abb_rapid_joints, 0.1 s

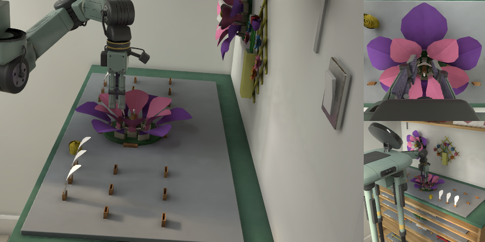R joints -71 106 63 131 -119 -98 115, 544 4 112, 2 0 -100, 1 100 0, 35. Torso joints 575. Base. Camera 668 -1512 695, 4 92 -39, 100 -1 8
MoveAbsJ [-71.3,105.8,63.1,131.0,-118.6,-98.1,114.6], vmax, fine, tool0;
g_MoveTo 35.1;
Set_torso [575.0];
Set_base [0.0,0.0,0.0];

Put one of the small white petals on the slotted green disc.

MoveAbsJ [-71.2,105.4,63.6,131.4,-118.0,-97.9,114.4], vmax, fine, tool0;
g_MoveTo 34.7;
